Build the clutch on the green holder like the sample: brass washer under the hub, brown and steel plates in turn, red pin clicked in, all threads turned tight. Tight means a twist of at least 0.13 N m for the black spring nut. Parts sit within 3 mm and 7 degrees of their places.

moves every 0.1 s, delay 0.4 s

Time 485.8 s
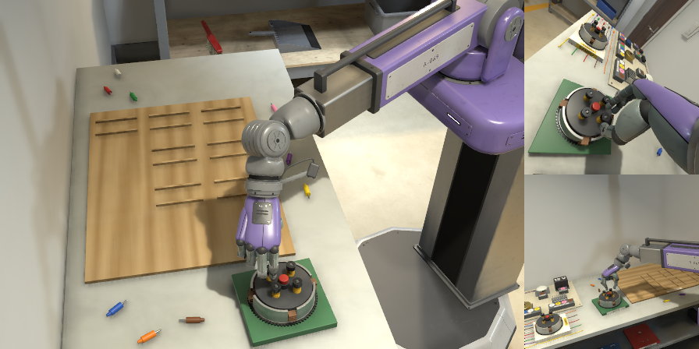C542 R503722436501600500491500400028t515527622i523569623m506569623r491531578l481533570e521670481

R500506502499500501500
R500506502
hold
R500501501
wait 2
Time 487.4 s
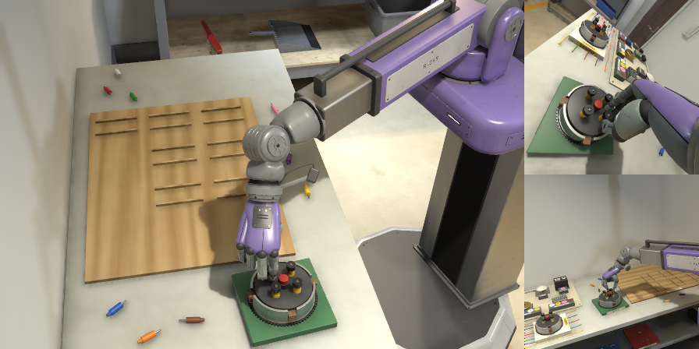C542 R503725436500600500491500400014t515533622i524562623m506562623r491531578l481533570e521672481

Rt503526489i499489497m499490494r500499496l501499497
Rt505538479i497481494m498483489
Rt504530484i498486495m499485491r500499496l502499496
Rt504530484i497484495m498485492r500499496l502500496
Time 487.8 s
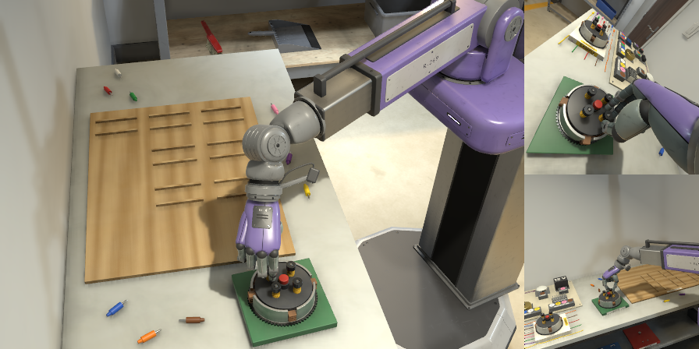C542 R503725436500600500491500400014t515532622i524565623m506557623r491531578l481533570e521672481

R502499500500501500500t506531482i497479493m499495498r500499496l502500496
Rt507535478i496475491m499499500r500499496l501499496
R502499500500502500500t507535477m499494496r500499496l501499496
R501499500500504500500t508537476i496472490m499491495r500499496l500499496
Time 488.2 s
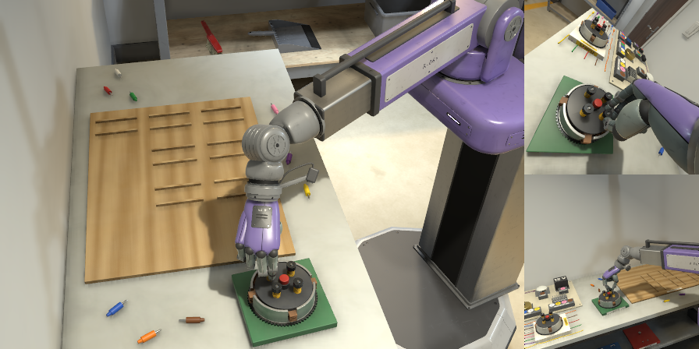C542 R503725437500600500491500400001t514540620i524564622m506548618r491530575l482532567e521672481

R500499499500506500500r500499496
R501499499500507500500i497471489m499490494r500499496l500500498
R502499500500508500500t509538475m499489493r500500496l500501498
R502499500500509500500
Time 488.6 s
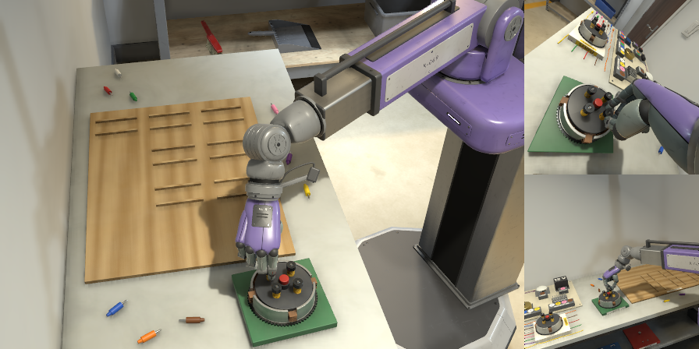C542 R503725437500600500490500401000t514541620i521565623m505545616r492529571l484531561e522672481

R501500500500510500500
R501500500500510500500i496471489r500500497
R501500500500511500500
R501500500500512500500
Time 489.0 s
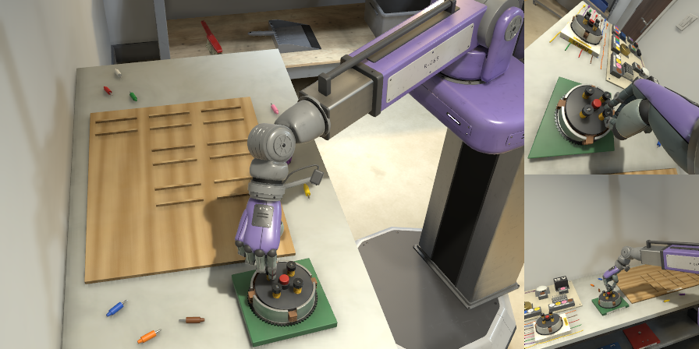C542 R503725437500600500481500402000t514541620i524563623m505543617r492528567l483531558e524672481

R502500499500514500500
R502499499500515500500
R501499499500516500500
R501500499500517500500
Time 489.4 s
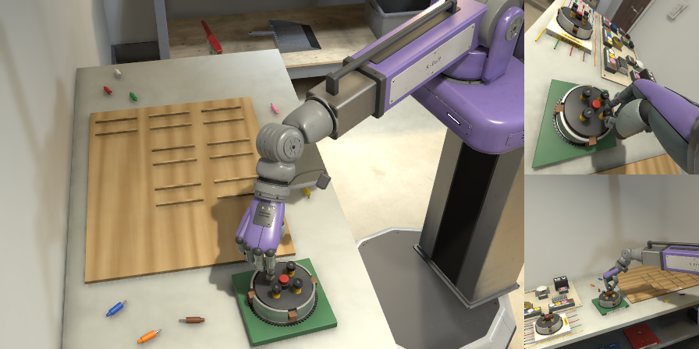C542 R503725437500600500468500405000t514541620i525564623m505543617r492528564l483531556e527672481

R501500499500517501500
R501499499500517501500
R501499499500517500500t510538474i494470488
R501499499500517500500
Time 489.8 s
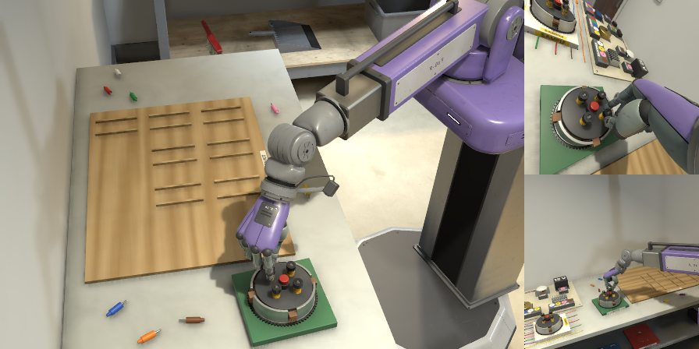C542 R503725437500600500450500413000t514541621i525563623m505543617r492528564l483531556e532672481

R501500499500517500500
R501500499500517500500
R500499500500517500500
R500499500500517501500
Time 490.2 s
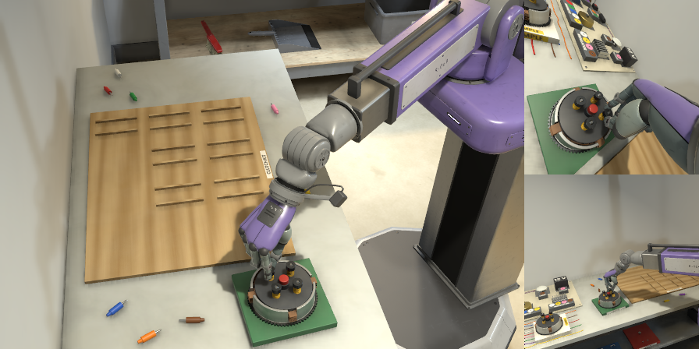C542 R504725437500600500434500425000t514541621i525563623m505543617r492528564l483531556e537672478

R500499499500517501500
R501499499500517500500
R500499500500517500500
R500499500500517500500t509538475m499492494
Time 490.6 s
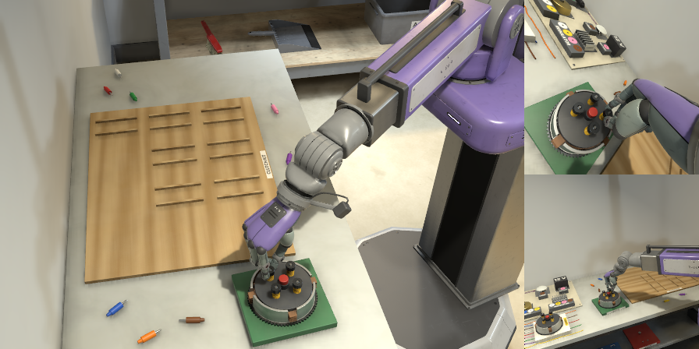C542 R504725437500600500417500444000t515541621i523564623m505542616r492528564l483531556e541672475

R500499500500517500500
R500499500500517500500
R500499500500517500500
R500499500500517500500
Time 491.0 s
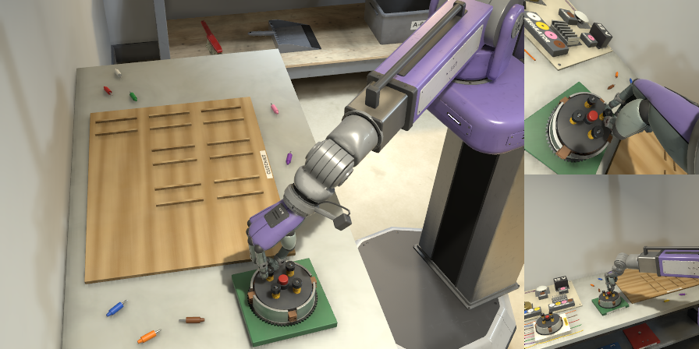C542 R504725437500600500407500464000t515541621i523564623m505542616r492528564l483531556e544672470

R500499500500517500500
R500499500500517500500
R500499500500517500500
R500499500500517500500
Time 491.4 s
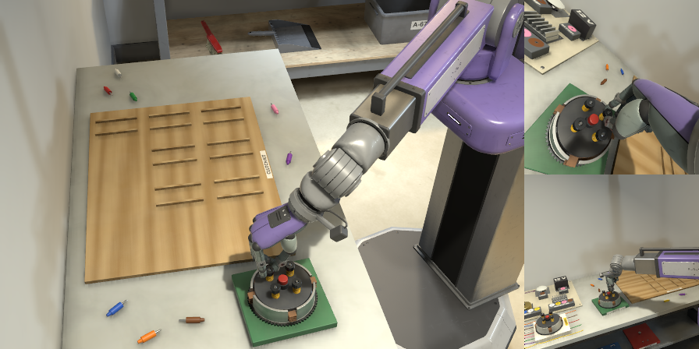C542 R504725437500600500401500486000t515541621i523564623m505542616r492528564l483531556e546672465

R499499500500514500500
hold
R499499501
hold
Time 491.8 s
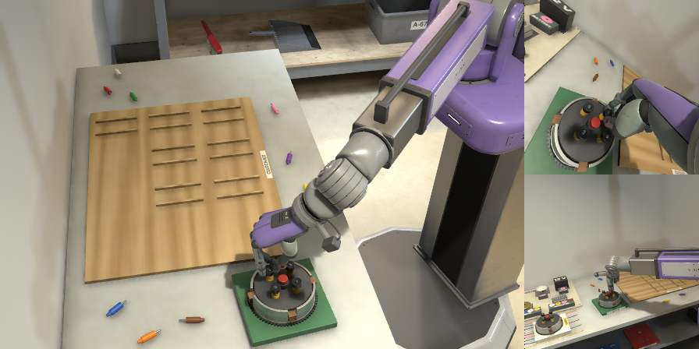C542 R505725437500600500400500508000t515541621i523564623m505542616r492528564l483531556e547672459

hold
Rt504521490i498484495m500496497r500500499
Rt500501500i500501500m500501500r500500499
Rt500499500r499500500
Rm500501500r499500500
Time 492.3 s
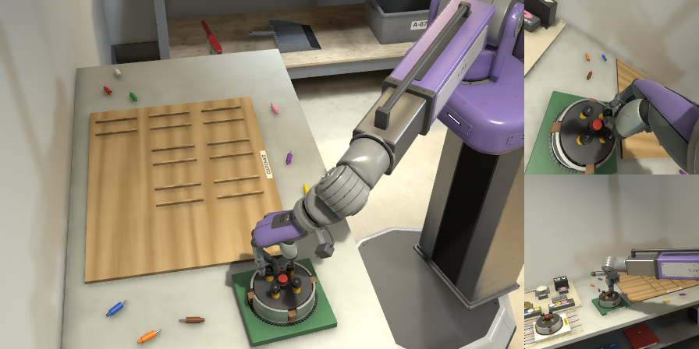C542 R505725437500600500402500520000t515541621i523564623m505542616r492528564l483531556e546672456

Rt500500499i499500500m500501500r500500499
Rt500500499i500501500m500502500r500500499
Rt500496499i500505500m500506501r501500500l500500501
Rt500491500i500507500m501517505r500501505l500499505
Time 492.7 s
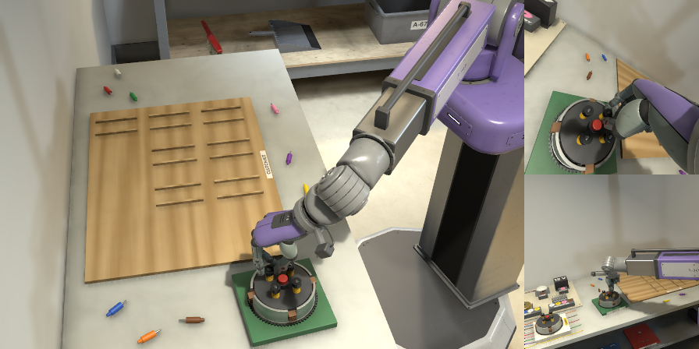C542 R505725437500600500402500520001t515539622i524566623m505543617r492528564l483531556e546672456

Rt500487500i500508500m501525507l500500509
Rt500491501i500504500m502529507r499503507l500501510
Rt500494501i500501500m502527505r499502507
Rt501495501i500498499m501507501r499501506
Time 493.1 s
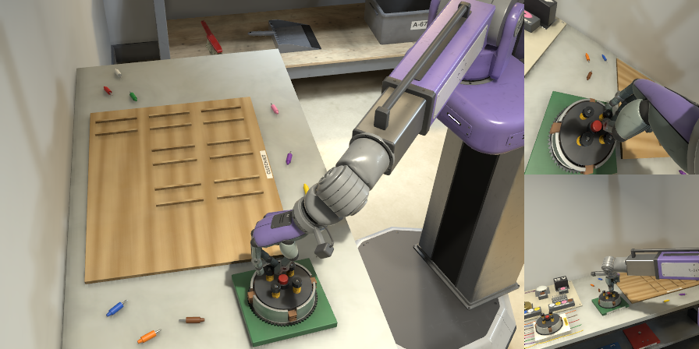C542 R505725437500600500402500520007t515535621i523569623m505544615r492528565l483531557e546672456

Rm500497500r500500504l500501502
Rt501495502i500497500m499493500l500501502
Rt502495502l500501502
Ri500497500l500500503
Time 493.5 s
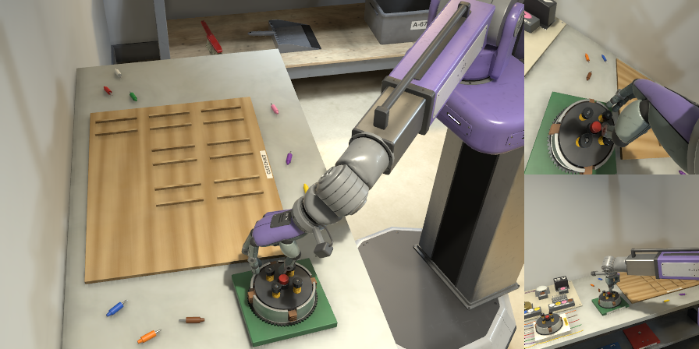C542 R504725437500600500402500520032t514527621i523574623m507573623r492531574l482531566e546672456

Rt502495502m500499500l500500501
Rl500500501
R501498500500498500500l500500501
R501495500500495500500
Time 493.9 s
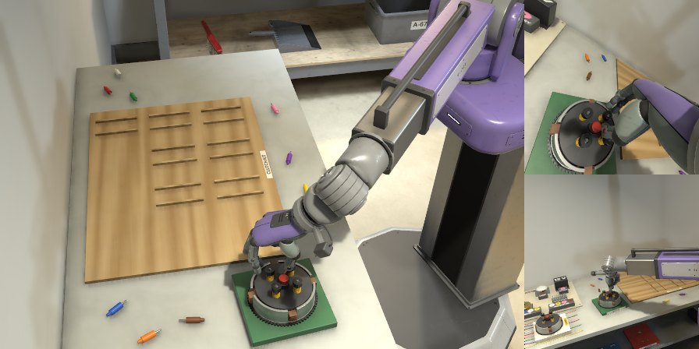C542 R504725437500600500402500520028t514527621i523570623m506570623r492531578l482533569e546672456

R501493501500485500500t503494501
R500494502500472500500
R500496502500459500500t500501499
R500497502499449500500t497502499
R500497503499443500500t495502499
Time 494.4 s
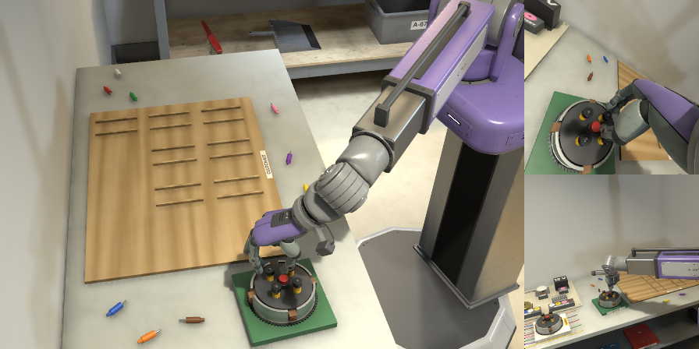C542 R505724436500600500401500516030t515524623i523569623m506569623r492531578l482532570e546671456

R499498503499441500500t495500500
R498498502499442500500
R498498501499444500500t499500500
R497497501498452500500t501500500
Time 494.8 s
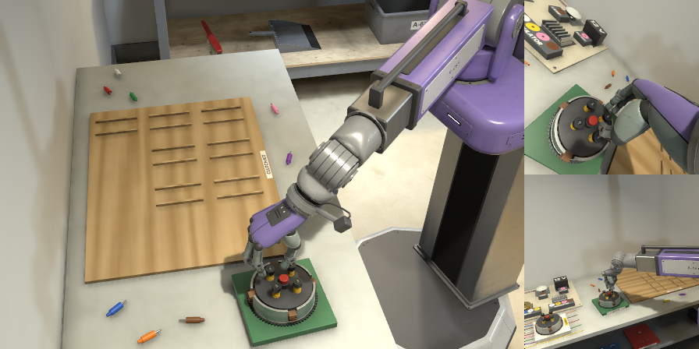C542 R505722436501600501408501460028t518527622i523569623m506569623r492531578l482532570e545670468

R497498501498463500500
R497498501499476499500
R498499501499488499500
R499499501500496499500
